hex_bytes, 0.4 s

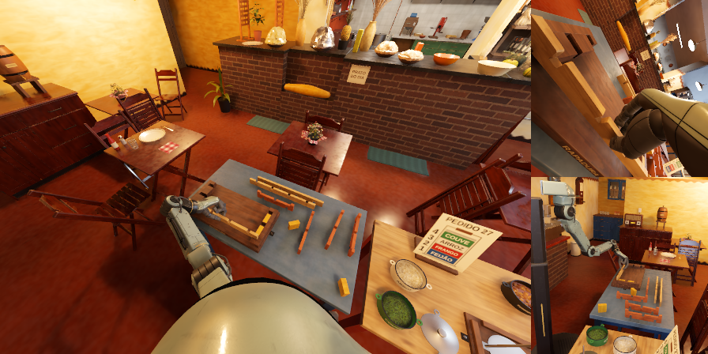R -237 801 494, 44 89 -15, 48 -9 87, 8, tips 19 41 149, 30 67 151, 7 69 150, -14 52 67. Base. Head -7 46. Camera 887, 0 72 69, 100 0 0

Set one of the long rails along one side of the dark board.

8547F48AD800800800E9A7D06A38758288F4862806884835800800800800800800800800
